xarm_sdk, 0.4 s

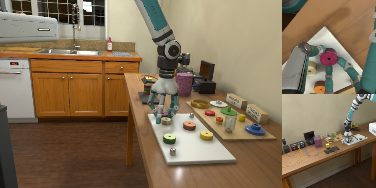R 552 311 30, 0 0 -100, 96 28 0, 39, tips 0 -27 148, 112 -36 129, 16 22 147, -16 22 147, -112 -36 129. Camera 624 -451 341, -21 93 -30, 97 23 5
arm.set_servo_cartesian([551.8, 310.8, 29.9, -180.0, 0.0, 106.2])
arm.set_gripper_position(208)
arm.move_thumb(0.0, -27.0, 147.6)
arm.move_index(112.4, -36.2, 129.0)
arm.move_middle(16.0, 22.1, 147.4)
arm.move_ring(-16.4, 22.4, 147.3)
arm.move_little(-112.4, -36.2, 129.3)

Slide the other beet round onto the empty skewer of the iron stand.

arm.set_servo_cartesian([549.9, 315.6, 67.7, -179.9, 0.0, 107.2])
arm.set_gripper_position(106)
arm.move_thumb(0.0, 8.8, 121.0)
arm.move_index(105.6, -34.0, 134.9)
arm.move_middle(-3.4, -5.4, 125.9)
arm.move_ring(3.9, -4.9, 125.6)
arm.move_little(-104.7, -34.0, 135.9)
